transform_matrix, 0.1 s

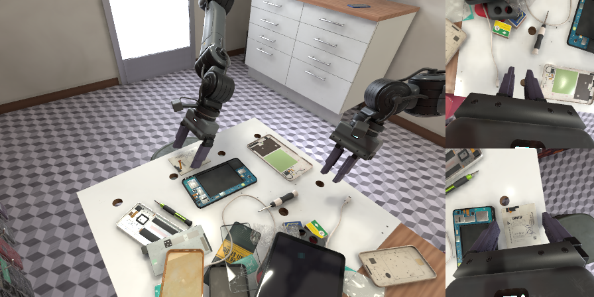R 472 -115 31, 49 0 -87, 0 -100 0, 90. L 238 193 79, 44 0 -90, 1 -100 0, 24. Camera 723 353 520, -47 -58 -66, -80 60 5
right matrix: 0.870 0.002 0.493 0.472 0.002 -1.000 0.002 -0.115 0.493 -0.001 -0.870 0.031; gripper: 0.090
left matrix: 0.900 0.006 0.436 0.238 0.007 -1.000 -0.001 0.193 0.436 0.003 -0.900 0.079; gripper: 0.024

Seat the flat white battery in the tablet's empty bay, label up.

right matrix: 0.871 -0.006 0.491 0.472 -0.006 -1.000 -0.001 -0.115 0.491 -0.002 -0.871 0.026; gripper: 0.087
